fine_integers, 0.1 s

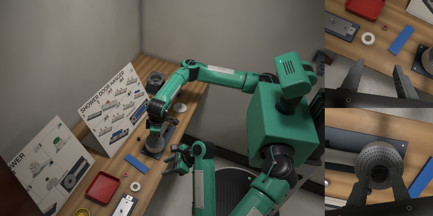R 585 69 95, 1 0 -100, -12 99 0, 36. L 504 260 160, 63 1 -77, 2 -100 0, 50. Camera 471 818 1100, 8 -68 -72, -98 -17 5
58542,6895,9487,-1939,31289,-24,3563,50431,26016,15985,-29564,-264,-10561,5001

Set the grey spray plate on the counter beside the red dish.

58553,6892,9489,5421,30890,-66,3563,50440,26010,15986,-29564,-266,-10562,5001
